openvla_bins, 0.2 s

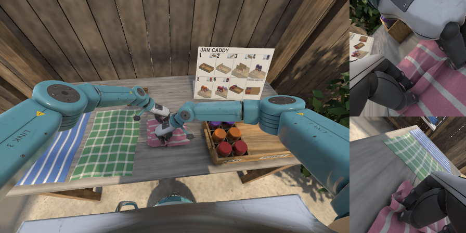R -54 116 637, -2 60 80, -100 5 -7, 0, tips 13 36 124, 21 49 125, 3 48 126. L -62 31 701, 2 60 80, -100 8 -4, 0, tips 15 -37 125, 21 -51 126, 2 -47 124. Base. Camera 1394, 0 -60 -80

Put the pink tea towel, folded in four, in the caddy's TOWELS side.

128 128 128 128 128 128 0 128 128 128 128 128 128 128 128 128 128 128 128 128 128 128 0 128 128 128 128 128 128 128 128 128 128 128 128
